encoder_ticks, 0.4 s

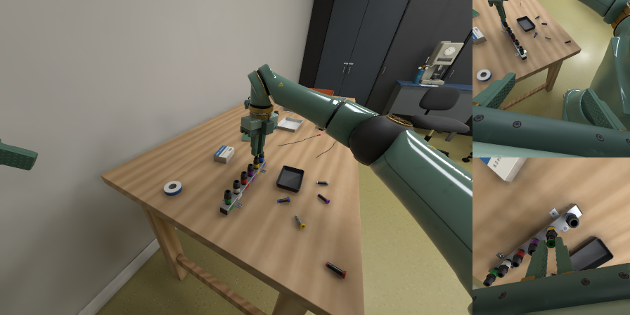R joints 114 28 -79 59 -140 129 -33, 685 -247 895, 0 1 -100, 28 -96 -1, 14. L joints 92 44 -17 124 -99 117 -42, 406 143 1082, 5 -77 -64, -100 -1 -6, 110. Torso joints 137. Camera 251 -28 1185, 79 -27 -55, -32 -95 0
3346,2371,1148,2715,461,3518,1675,14,3096,2545,1857,3462,918,3385,1567,110,137

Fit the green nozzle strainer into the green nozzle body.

3390,2361,1127,2691,469,3551,1647,12,3096,2545,1857,3462,918,3385,1566,110,137
